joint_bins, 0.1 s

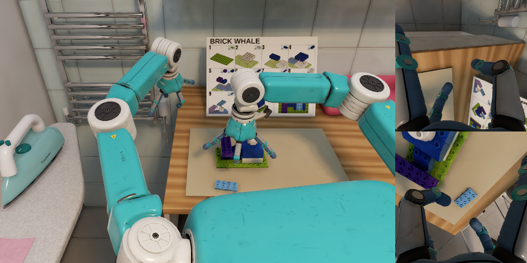R joints 110 24 -67 91 101 -95 -70, 399 40 112, 8 3 -100, -94 32 -7, 43, tips 0 -28 111, 96 0 109, 0 28 112, -90 0 114. L joints 102 41 -68 53 -95 85 72, 681 201 139, 36 -4 -93, 74 62 26, 46, tips 0 30 123, 94 0 110, 0 -29 123, -97 0 108. Torso joints 300. Base. Camera -261 229 667, 81 -10 -58, -13 -99 -1

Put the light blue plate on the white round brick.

125 120 125 123 127 130 130 87 128 128 128 128 128 128 128 128 128 128 128 128 128 128 128 128 128 128 128 93 128 128 128 128 128 128 128 128 128 128 128 128 128 128 128 128
